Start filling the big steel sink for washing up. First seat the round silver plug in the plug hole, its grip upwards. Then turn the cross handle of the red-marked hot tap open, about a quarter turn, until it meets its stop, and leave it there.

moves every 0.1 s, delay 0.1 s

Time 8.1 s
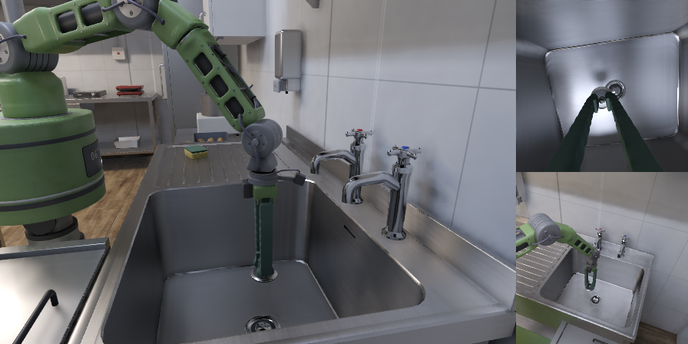C518 R497617421500600500521500402018e434464444

R498536472
R499540470
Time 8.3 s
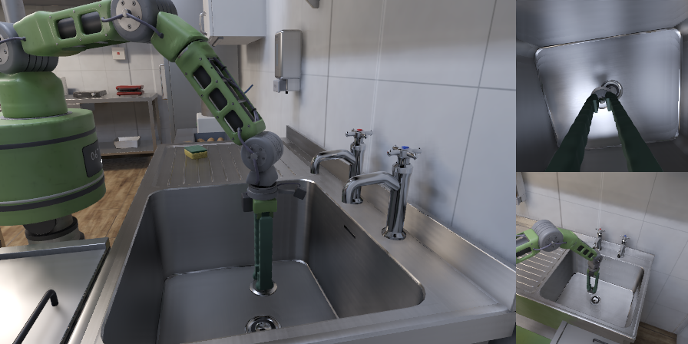C518 R497624416499600500521500402018e434470440

R499540479
R500536489
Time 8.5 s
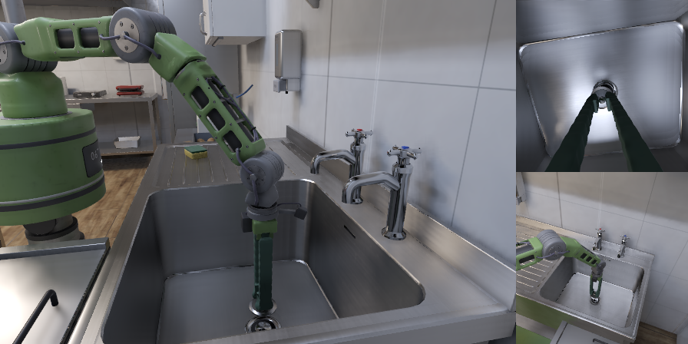C518 R496636409499600501521501402018e433486435

R501527496
R500518499
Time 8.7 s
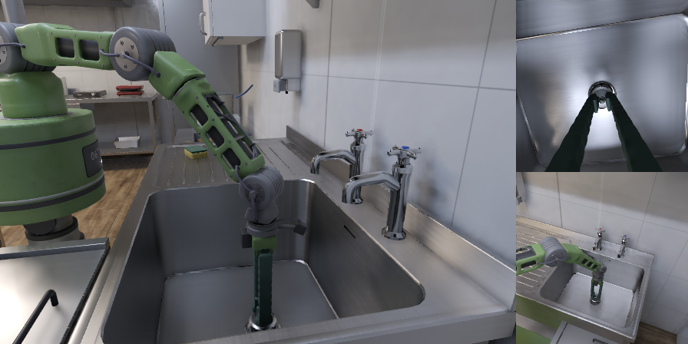C518 R496642408500600500521500402018e433493435

R500512500
R501509500
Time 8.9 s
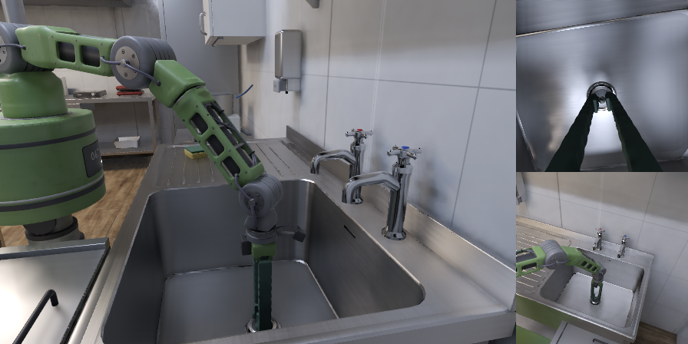C518 R496645408500600500521500402018e432495435

R500506500
hold
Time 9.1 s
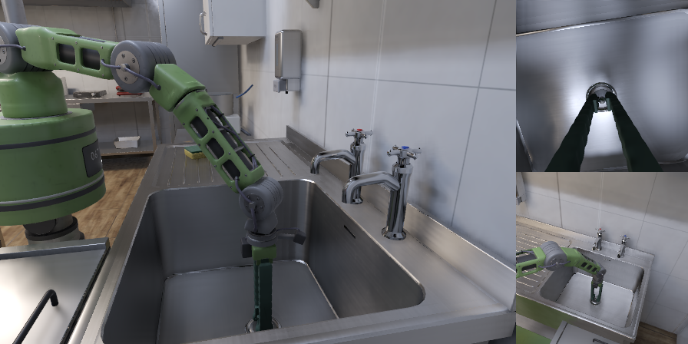C518 R497646408500600500521500402018e432496435

hold
R499502500500500500524
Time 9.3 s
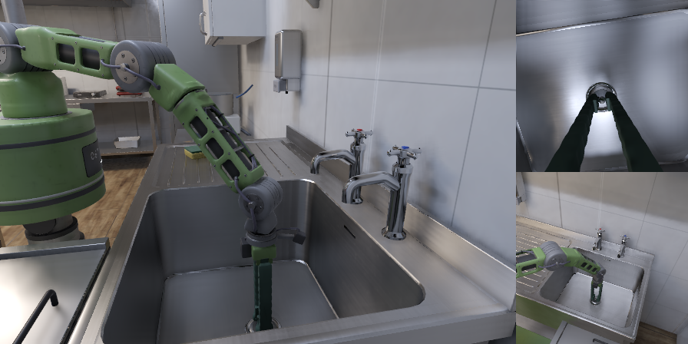C518 R497646408500600500521500402018e432496435

R500501500500500500528
hold
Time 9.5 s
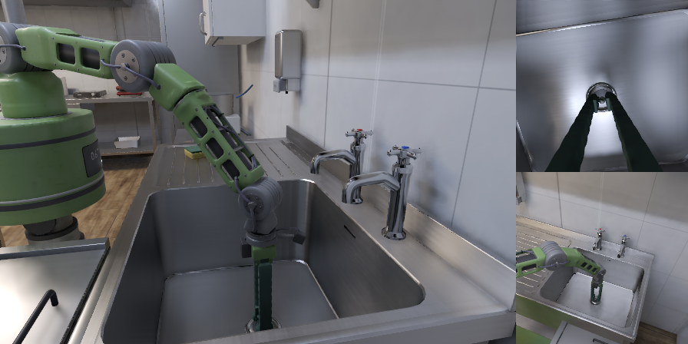C518 R497646408500600500521500402018e432496435

R500500500
hold
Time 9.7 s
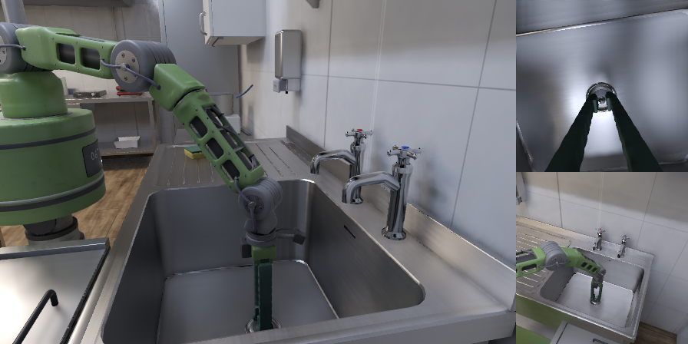C518 R497646408500600500521500402023e432496435

hold
R499500501
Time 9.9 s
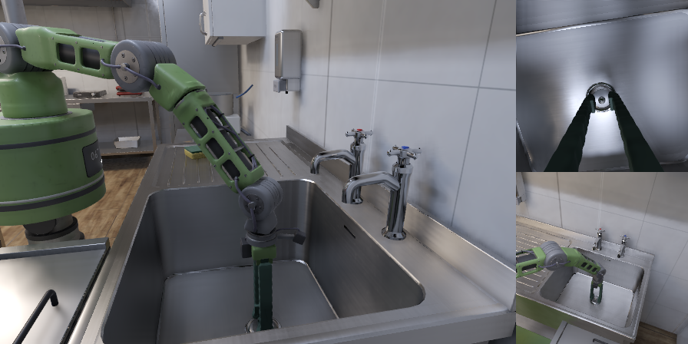C518 R497646408500600500521500402039e432496435

hold
R500500500
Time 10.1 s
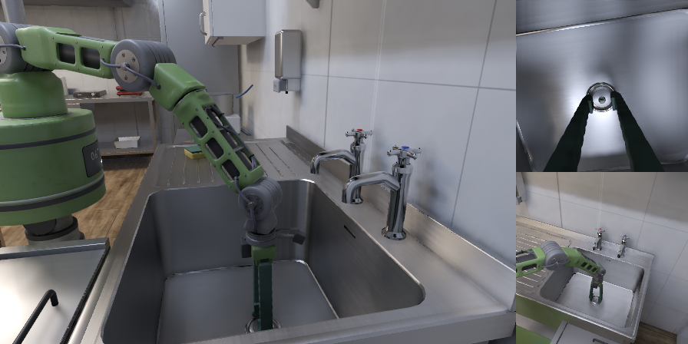C518 R496646408500600500521500402047e432496435

hold
hold
R500495500
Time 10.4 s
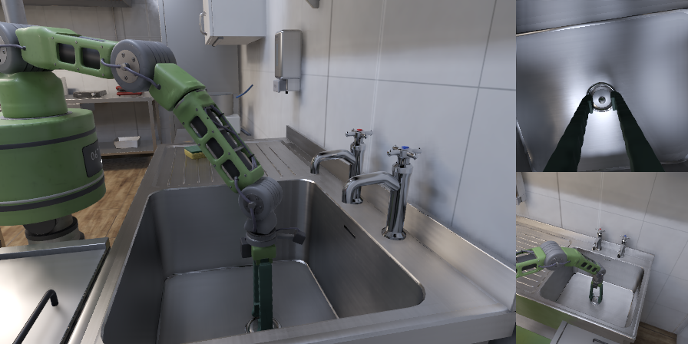C518 R497646408500600500521500402047e432496435

R500487500
R500476500
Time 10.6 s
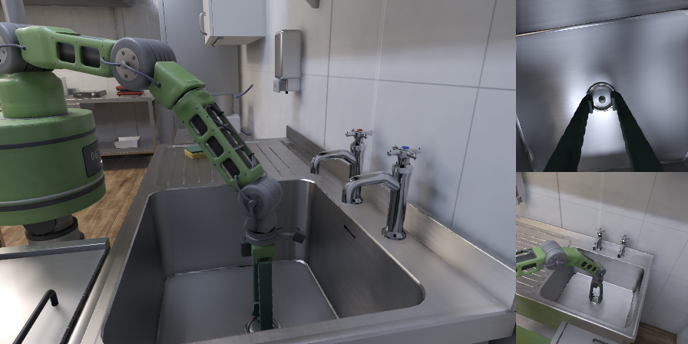C518 R496643408501600500521500402047e433493435

R500465501
R501456502500500500500
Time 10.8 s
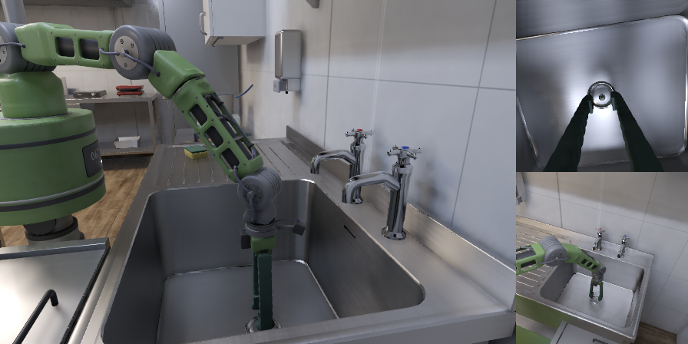C518 R496638408501600500521499402047e433489435

R502450503500500499500
R503447504500500498500
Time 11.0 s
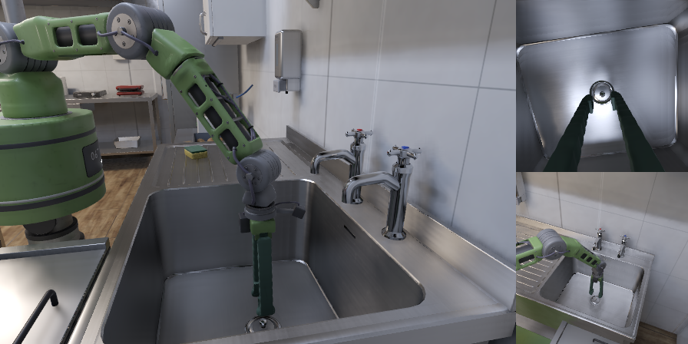C518 R497628408502600499521499402047e433479435

R503447504500500498500
R502447504500500499500
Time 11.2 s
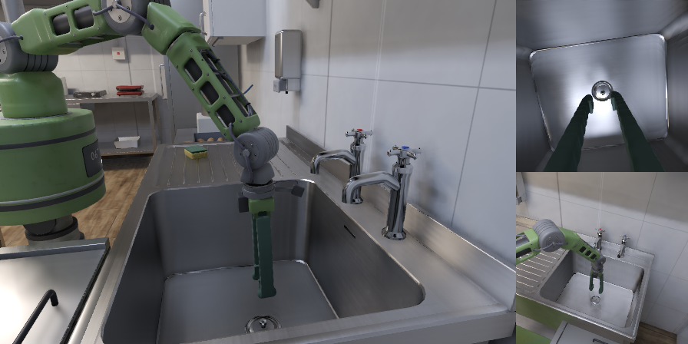C518 R497616409505600499520498402047e432467436

R502448504500500499500
R502448505500499499500
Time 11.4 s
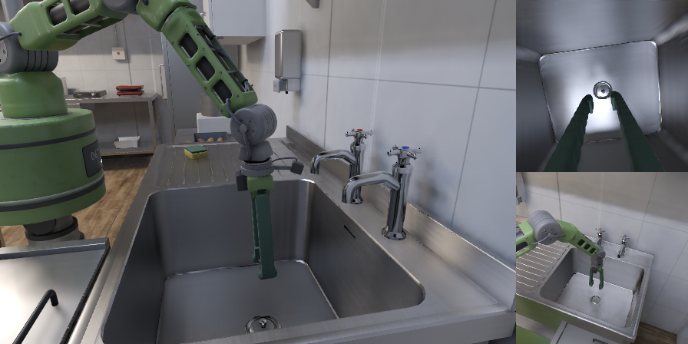C518 R498604410506600498520497402047e430456437

R502447505500499499500
R503447504500500498500
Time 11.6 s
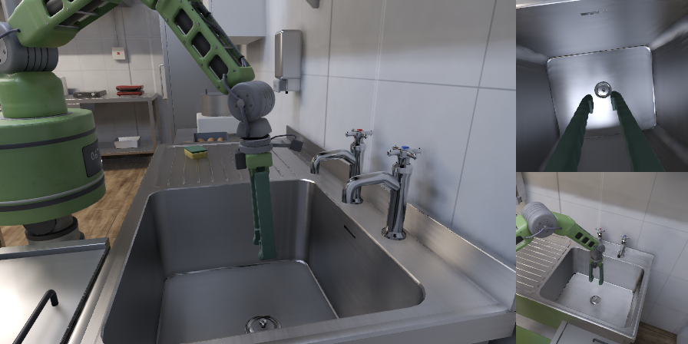C518 R498589412508600498521496402047e426442440

R503448504500500498500
R503448504501500498500
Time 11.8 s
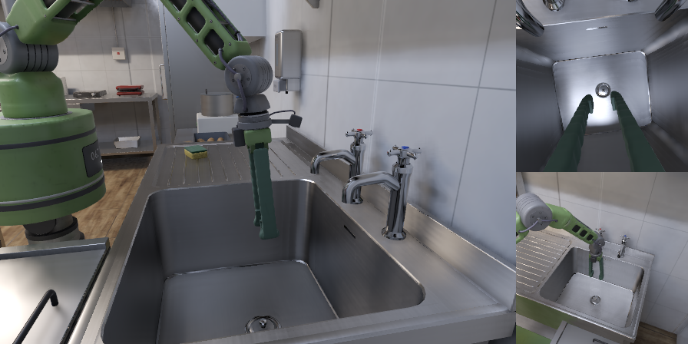C518 R499577412511599498521495402047e422433442

R504448504501500498500
R506448505500500498500
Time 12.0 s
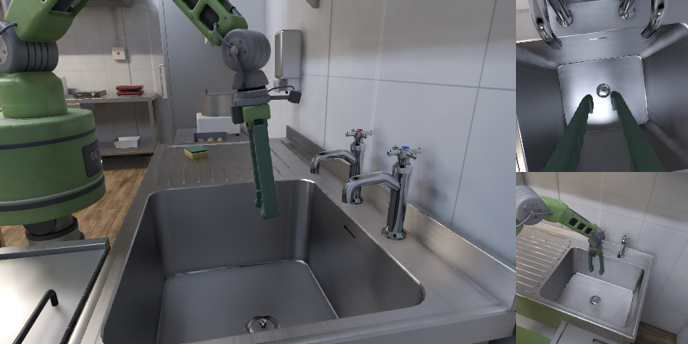C518 R500566413513599498521496402047e418426444

R509449508499500498500
R514451511499500497500
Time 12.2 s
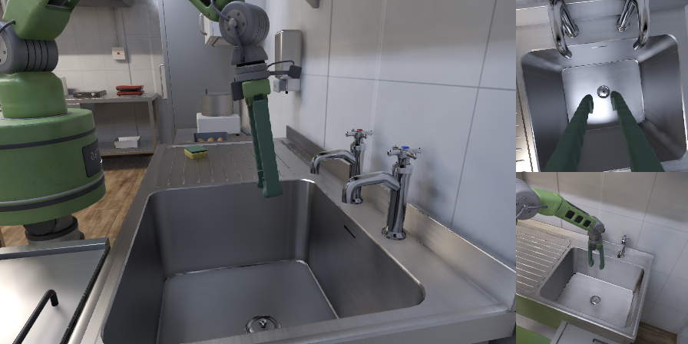C518 R501557415514599498521495402047e416423445

R519453514500499496500
R525458518500499496500
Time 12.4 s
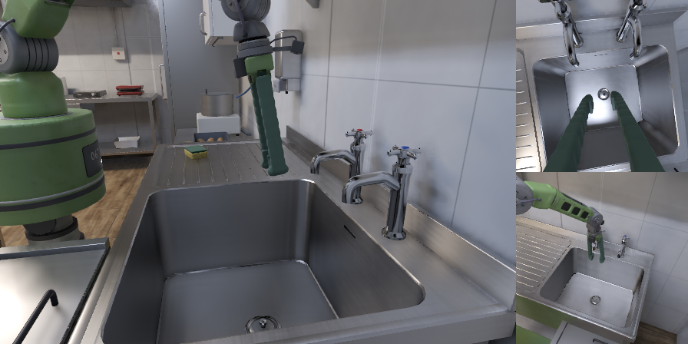C518 R505546417517598497521493402047e413417448

R530463521499500495500
R536470523499500494500
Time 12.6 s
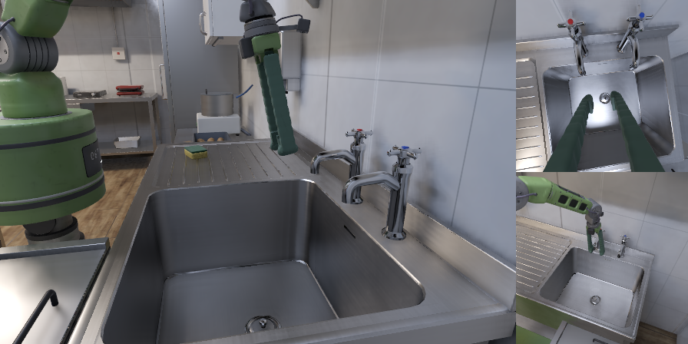C518 R511537422521598496521492403047e411415451

R539476525499499494500
R542484527500499494500
